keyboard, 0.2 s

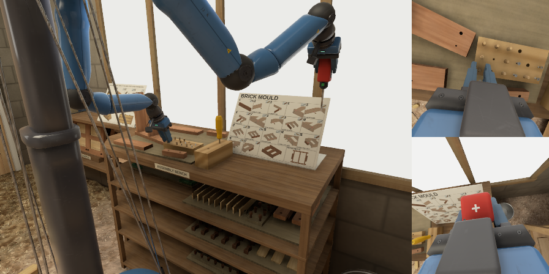R 430 64 985, 39 71 59, 83 0 -55, 46. L -205 394 1249, 23 91 36, 84 1 -55, 19. Base. Camera 455, -1 30 95, 100 3 0

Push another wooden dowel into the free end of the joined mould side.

R> x10 L> x17
